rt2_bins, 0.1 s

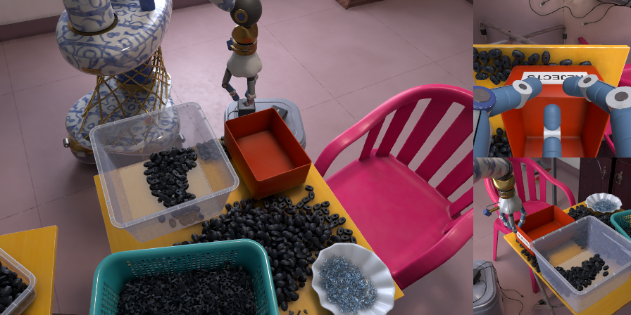R 332 528 143, 7 4 -100, -1 100 4, 24, tips 0 -20 146, 17 10 147, -18 10 147. Camera 1085 567 827, -62 -4 -79, -11 99 4

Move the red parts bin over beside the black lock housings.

0 131 130 127 129 126 128 211 128 128 128 128 128 128 128 128 128
